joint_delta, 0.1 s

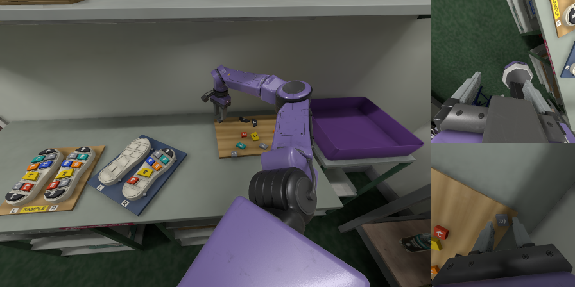R joints 130 77 37 70 74 95 -121, 469 -619 893, 0 0 -100, 99 -17 0, 40. L joints 152 52 44 92 -16 -120 69, 484 332 1131, 0 0 -100, 0 -100 0, 94. Torso joints 703. Base. Head -54 48. Camera 96 -64 1417, 39 -54 -75, -81 -59 0

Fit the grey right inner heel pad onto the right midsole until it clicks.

R491502500502505488505500 B500500500
